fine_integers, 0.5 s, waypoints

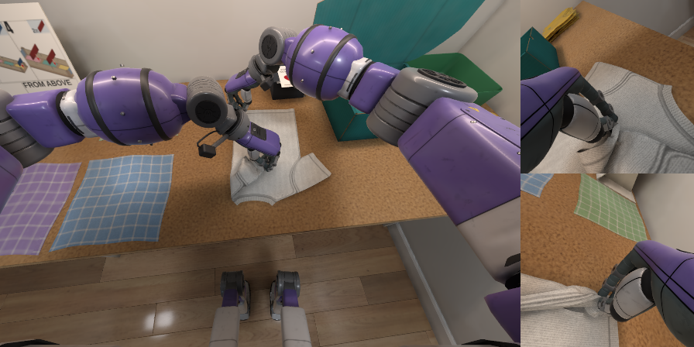R 614 63 41, 0 0 -100, 30 95 0, 0, tips 15 42 123, 21 56 125, 4 54 124, -13 50 121. L 412 -9 35, 0 0 -100, 0 100 0, 0, tips 17 -52 120, 23 -59 127, 3 -46 122, -12 -47 122. Base. Head 0 62. Camera 170 0 443, 47 0 -88, 0 -100 0
61366,6324,4093,4843,31038,62,0,1529,4226,12265,2052,5566,12536,359,5374,12395,-1276,5047,12134,41154,-927,3453,15,-31412,22,0,1652,-5232,11976,2282,-5866,12694,285,-4638,12150,-1216,-4731,12177,0,0,0,3,10832

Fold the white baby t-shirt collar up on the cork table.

61726,5425,3288,4301,31118,62,0,1650,5037,11938,2051,4836,12287,375,5210,12308,-1276,5109,12134,41157,-926,3451,17,-31411,23,0,2104,-8079,9922,1861,-2777,11151,443,-4089,11838,-1210,-4710,12171,3,-18,0,9,10827
